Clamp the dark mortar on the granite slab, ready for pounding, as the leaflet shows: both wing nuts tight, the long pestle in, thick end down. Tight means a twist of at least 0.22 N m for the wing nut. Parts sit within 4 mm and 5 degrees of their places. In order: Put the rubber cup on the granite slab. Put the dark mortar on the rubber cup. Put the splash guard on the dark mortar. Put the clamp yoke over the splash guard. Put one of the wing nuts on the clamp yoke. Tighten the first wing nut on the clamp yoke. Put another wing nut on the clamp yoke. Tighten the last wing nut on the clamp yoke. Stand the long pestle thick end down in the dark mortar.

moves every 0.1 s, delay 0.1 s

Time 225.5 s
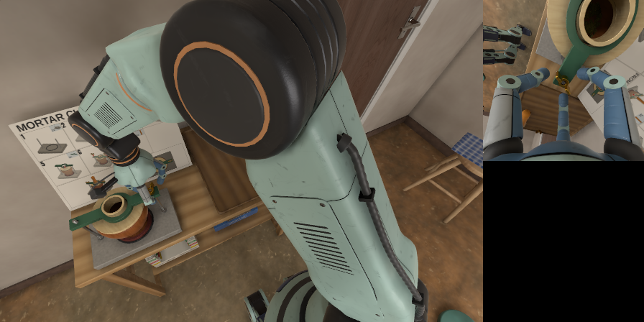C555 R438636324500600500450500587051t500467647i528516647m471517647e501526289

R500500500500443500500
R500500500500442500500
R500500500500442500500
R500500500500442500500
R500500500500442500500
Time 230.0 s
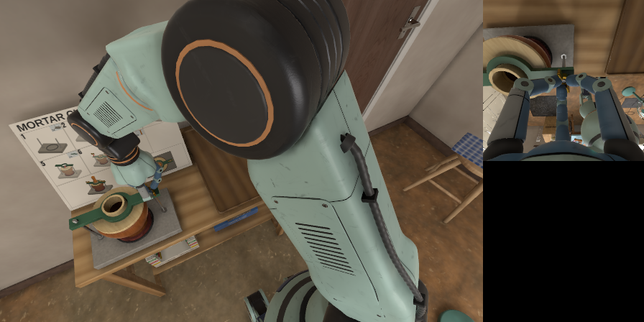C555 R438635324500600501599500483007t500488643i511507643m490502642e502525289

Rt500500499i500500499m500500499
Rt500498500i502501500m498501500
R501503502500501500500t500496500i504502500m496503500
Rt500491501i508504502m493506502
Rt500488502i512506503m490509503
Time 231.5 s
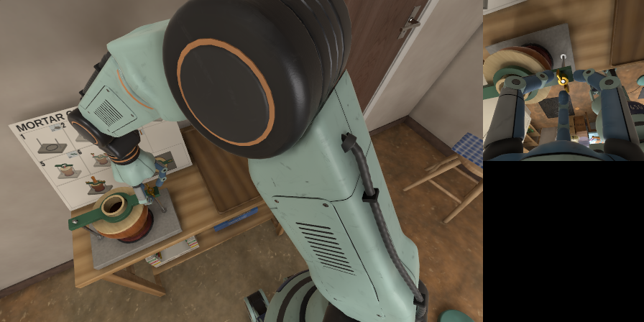C555 R438634324500600500595500470036t500474646i523513646m477513647e502525288

R508472505501496501500
R523479515505489505500t500504499i495497499m506497498
R538491526508482507500t500502500i498499500m502499500
R546500532511479507500t500505499i494497498m507496498
R549506534513478507500t500499501i501501501m499500501
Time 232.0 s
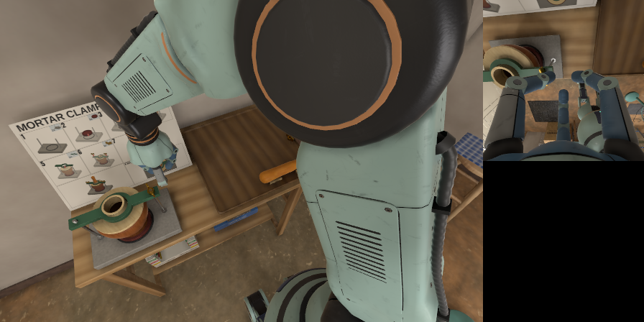C555 R450625333491599508599510490030t500477646i520512646m480512646e514518285

R549508534515478505500i501501501
R549508534517479502500
R549509534517479498500
R548510534516479495500
R548512535514479491500
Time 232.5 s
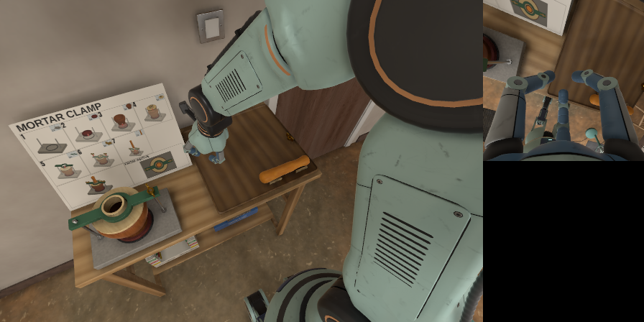C555 R477629352479593529593510535032t500476647i520512647m479512647e529513282

R548513535512480489500
R548515535509480487500
R548516536505479485500
R547517537502479484500
R546519536498479484500
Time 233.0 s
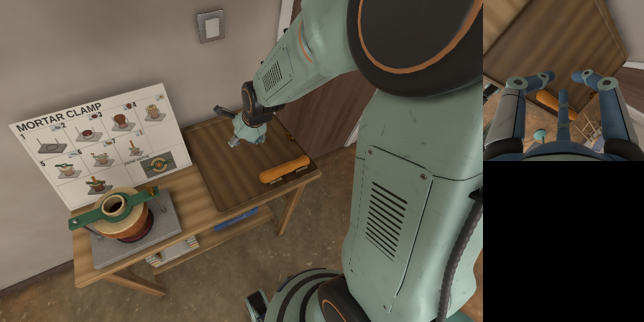C555 R504636372486592537571484568032t500476647i520512647m479512647e532515291

R546520535494478485500
R546521535492477486500
R546521535490477488500
R546522535488477490500
R544521534488476493500
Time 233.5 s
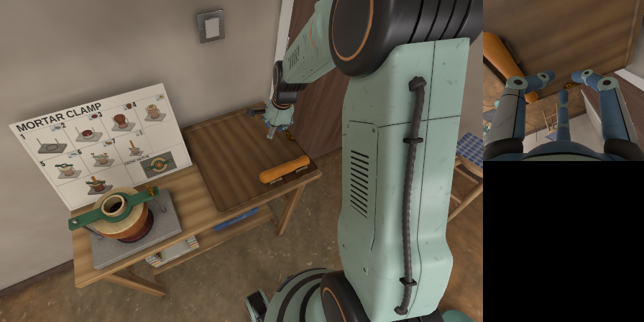C555 R529648390497598519531483594032t500476647i520512647m479512647e536527311

R541520532488477495500
R533520525491482497500
R523521518494487499500
R513518510497492499500
R505513504
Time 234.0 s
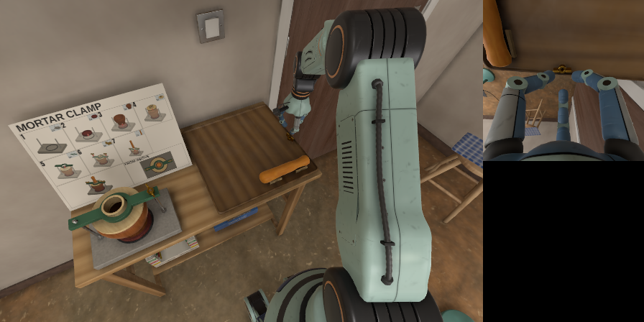C555 R548659403499600500496500600032t500476647i520512647m479512647e544546331

R501506501
hold
R499501499500500500500
hold
R500500500
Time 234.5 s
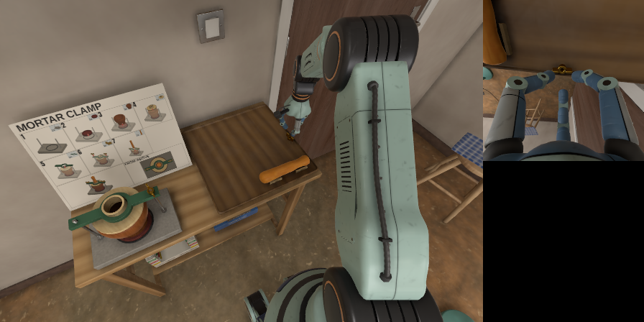C555 R548661404500600500495500600032t500476647i520512647m479512647e544549333

hold
R500501500t500501500i499499500m501500500
R499505498500501500500t500505498i495497498m505497498
R498510497t500501500i500499500m501500500
R498516498t500504499i495497498m505497498
R499519498500501500500t500498501i501501501m499501501
R499515499t500503499i496498499m504498499
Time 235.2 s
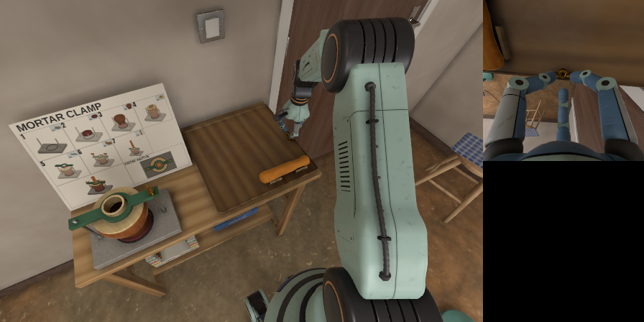C555 R548666403500600500496500600026t500479646i518510646m482510646e544550334

R500510500t500499500i502501501m498501501
R500505500
Rt500499501
R497500498
R495500497
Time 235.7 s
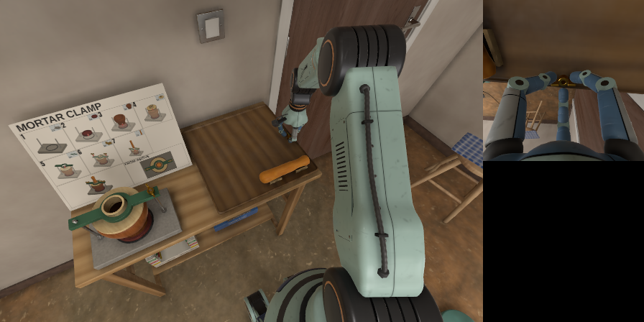C555 R547671403500600500497500600026t500479646i518510646m482511646e544553336

R493500496
R492500495
R493500495
R495500496
R497500498
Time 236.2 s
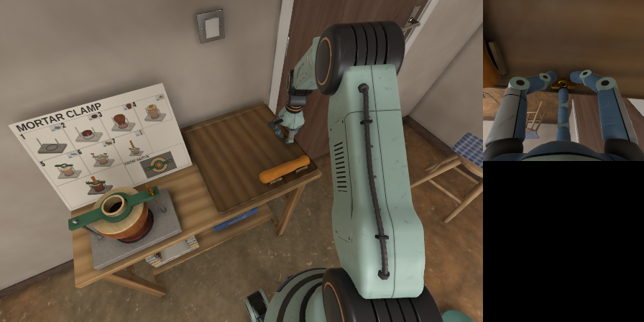C555 R544671400500600500497500600027t500479647i518511646m481511647e542551334

hold
hold
R502501501
R503503502m501500500
R502505502
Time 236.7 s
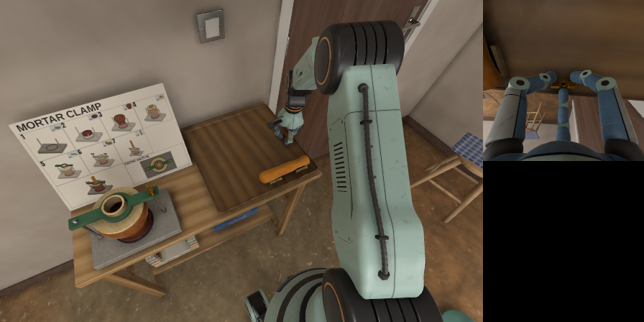C555 R544671400500600500497500600027t500479647i518511646m481511647e542551334

R501505501
hold
hold
Rt500505500i496498500m504497500
hold
Rt500505500i496498500m504497500
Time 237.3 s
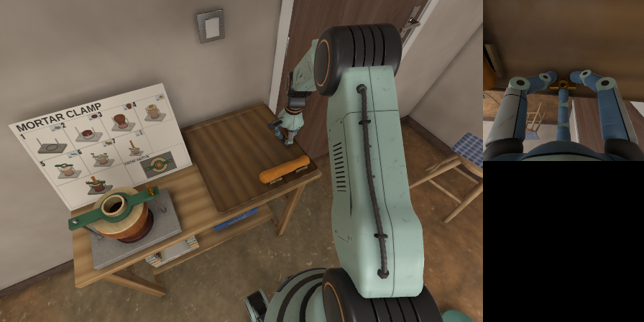C555 R544672401500600500497500600025t500480647i518510646m482511647e542553335

Rt500501500i498499500m502499500
Rt500504498i496497498m505497497
Rt500508496i491495495m510494494
Rt500510495i488493493m514492492
Rm512492493
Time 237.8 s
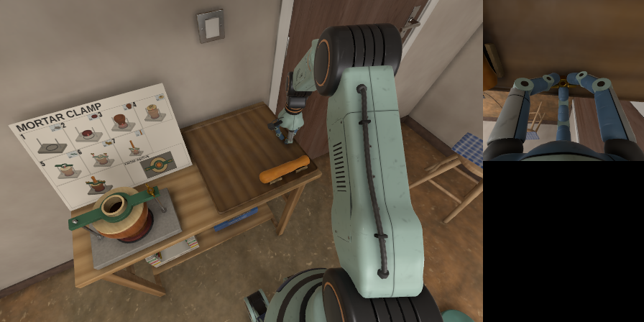C555 R544672401500600500497500600015t500485646i513507645m486508646e542553335

Rt500509496m513492493
Ri491496495
hold
R500499500m512491493
R500494500
R499488499500499500500
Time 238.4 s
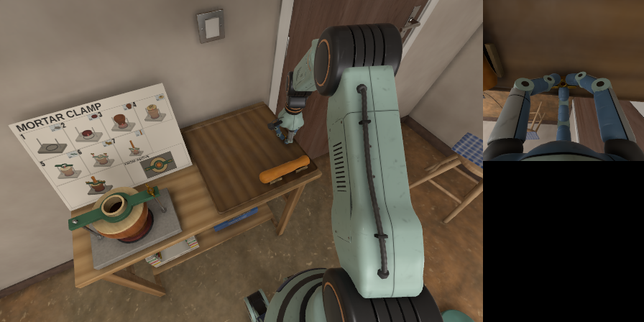C555 R544672401500600500497500600013t500486646i512506644m487508646e542553335

R493481495500495500500
R485475489499489500500
R472474481499479500500
R460476474499470500500
R454477470499465500500i491497496
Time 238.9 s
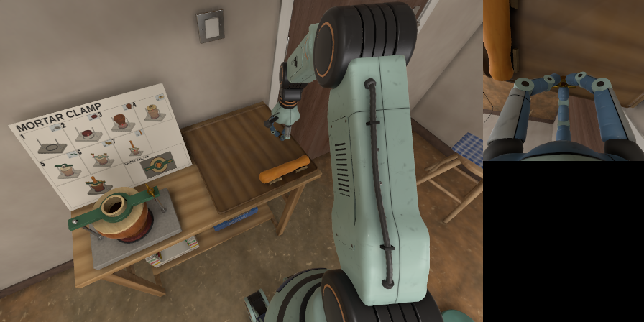C555 R535660394500600500473500596013t500486646i512506644m486508646e539544329

R452476469499463501500
R452476469499463501500
R452476468499462500500
R452476468498462500500
R451476468498461501500
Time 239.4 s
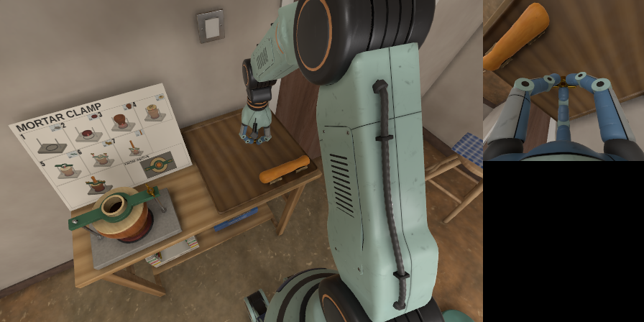C555 R508647377501600499416501555013t500486646i512506645m486508646e528531314

R451478469499461502500
R452479468499460501500
R451479468499460501500
R450480468499459501500
R451482468499460501500
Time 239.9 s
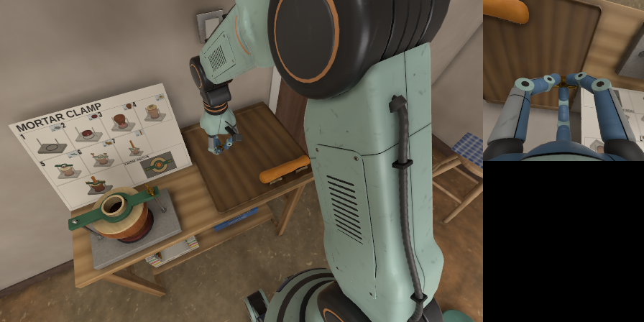C555 R481635359501600499402501481013t500486646i512506645m486508646e520524301

R450483468499459502500
R450485467499459502500
R450486467499459501500i491497496m512490493
R449487467499459501500
R449488467499460502500
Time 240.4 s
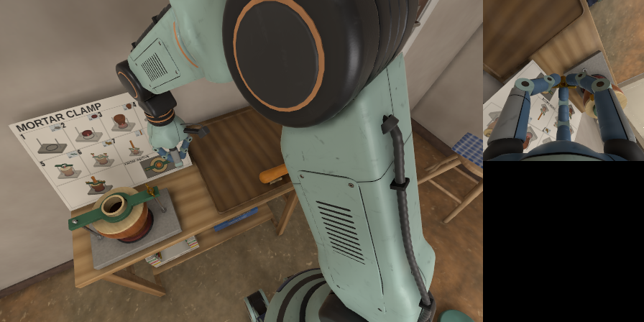C555 R453626341501600498445499417013t500486646i512506645m486508646e512523293

R449489466499459502500
R449490466500459501500
R449491467500460501500
R449492466500461502500
R449492466500461502500
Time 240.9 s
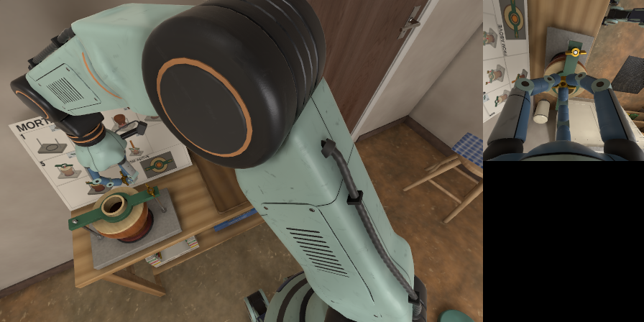C555 R425620323501600499519499402013t500486646i511507645m486508646e498527288

R449492467500461501500
R450494468500463501500
R454498470500467501500
R469512479500478501500
R483524488500488501500
